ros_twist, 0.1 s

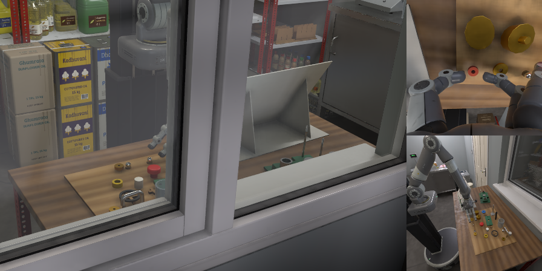R 469 -94 849, 0 -10 -99, 7 -99 10, 34, tips 0 -30 158, 30 125 157, 0 28 160, -30 125 157. Base. Camera 1800 -945 1641, -75 51 -43, 54 84 6

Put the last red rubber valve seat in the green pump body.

twist: {linear: {x: -0.001, y: 0.001, z: -0.039}, angular: {x: 0.00, y: 0.00, z: 0.00}}
gripper: {position: 0.034}
thumb: {thumb_x: 0.000, thumb_y: 0.000, thumb_z: 0.000}
index: {index_x: 0.000, index_y: 0.000, index_z: 0.000}
middle: {middle_x: 0.000, middle_y: 0.000, middle_z: 0.000}
ring: {ring_x: 0.000, ring_y: 0.000, ring_z: 0.000}
cmd_vel: {linear: {x: 0.000, y: 0.000}, angular: {z: 0.00}}
